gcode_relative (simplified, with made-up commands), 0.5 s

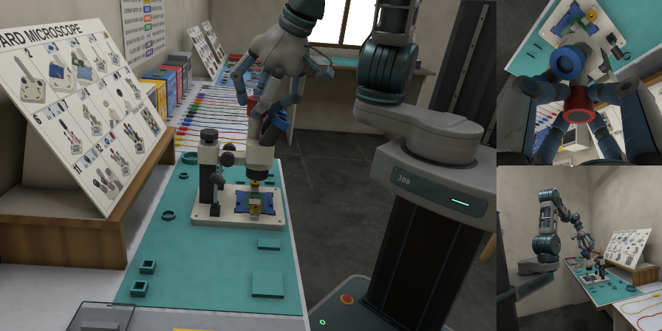R 387 -257 1033, 1 -41 -91, 72 -63 30, 37, tips 0 -29 157, 27 0 157, 0 28 157, -28 0 157. Base. Camera 868 204 1215, -64 -63 -43, -72 69 7

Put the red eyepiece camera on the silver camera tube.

G91 G1 X-0.1 Y0.1 Z-0.7 A0.0 B0.0 C0.0 S44.0
M100 (thumb) 0.0 -13.1 4.2
M100 (index) 21.6 3.0 8.2
M100 (middle) 0.0 19.5 7.1
M100 (ring) -21.9 3.0 8.5
